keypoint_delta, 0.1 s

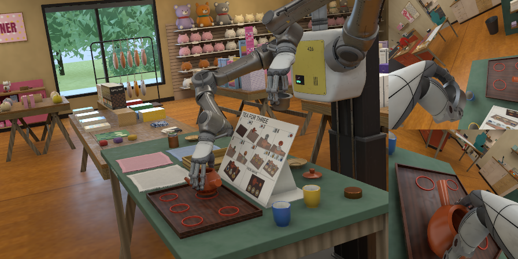R -10 526 1471, 0 100 0, -46 0 -89, 104, tips 8 -16 131, 26 114 134, 7 111 136, -11 107 132. L 250 221 1330, 0 100 0, 47 0 88, 50, tips 13 -19 134, 26 -84 135, 7 -88 136, -11 -47 60. Base. Camera 593, -2 21 98, 99 11 0

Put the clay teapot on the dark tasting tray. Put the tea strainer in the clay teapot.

R500501500497501493503500504t496525504i497482504m501491501r500496501 L500500500493500487507500513t498491498i499503500m500506499r500500500 B500500500
